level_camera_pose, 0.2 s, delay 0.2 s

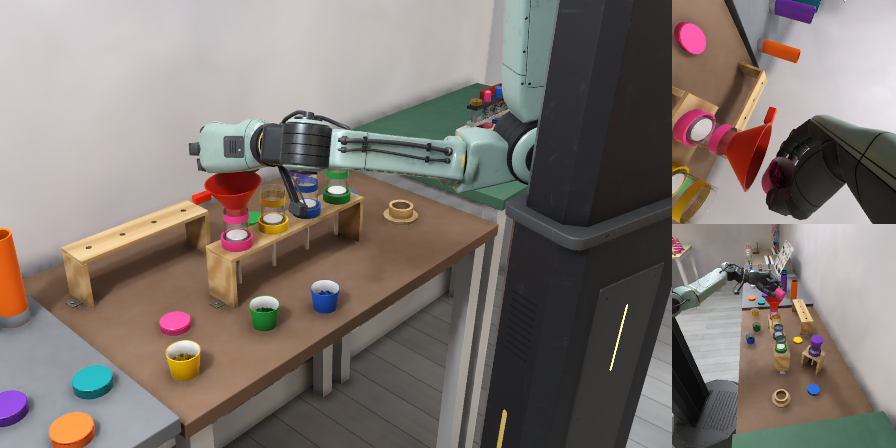R -172 460 1130, -6 34 94, -100 0 -6, 44, tips 20 23 149, 31 87 150, 8 87 150, -13 52 67. Camera 733, 1 47 89, 100 -2 0
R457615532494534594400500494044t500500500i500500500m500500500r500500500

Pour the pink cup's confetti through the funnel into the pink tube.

R457615531494505600400500494029t500509499i500498500m500494499r500500499
